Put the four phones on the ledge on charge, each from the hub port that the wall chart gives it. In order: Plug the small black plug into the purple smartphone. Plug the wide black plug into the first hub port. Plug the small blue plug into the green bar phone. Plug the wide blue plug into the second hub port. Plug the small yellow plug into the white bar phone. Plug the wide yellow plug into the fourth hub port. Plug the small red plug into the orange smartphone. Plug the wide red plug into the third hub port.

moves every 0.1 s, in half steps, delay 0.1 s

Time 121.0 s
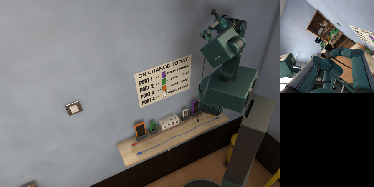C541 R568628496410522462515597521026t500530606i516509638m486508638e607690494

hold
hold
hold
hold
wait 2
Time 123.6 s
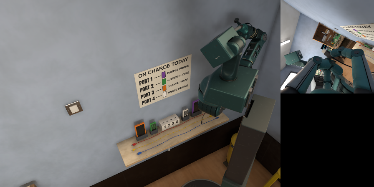C541 R604644514404506471507600498026t500530607i516509638m486508638e620685485

R526518511493508512500
R524518511495508510500
R521516510494508509500
R518514510495508508500
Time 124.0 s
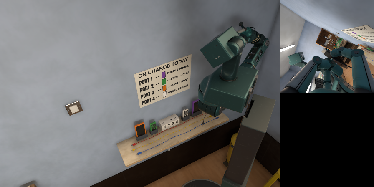C541 R610648517403495478497600492026t500530606i516509638m486508638e622688483

R516510506495506508500
R513508506496504505500
R509506503498504504500
R507504503
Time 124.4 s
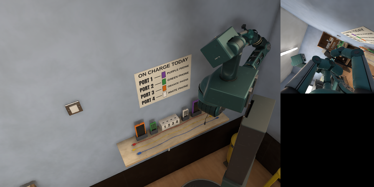C541 R613650519402490482492599489026t500530606i516509638m486508638e624689481

R503504501498502501500
R500500500498500501500
hold
hold
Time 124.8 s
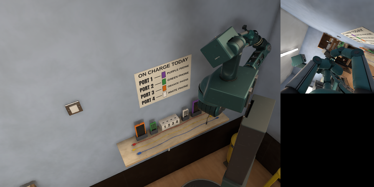C541 R614650519402488483490599488026t500530607i516509638m486508638e624690481

hold
hold
hold
hold
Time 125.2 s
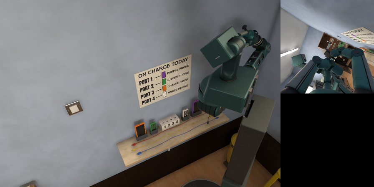C541 R614650519402488483490599488026t500530606i516509638m486508638e624690481

hold
hold
hold
hold
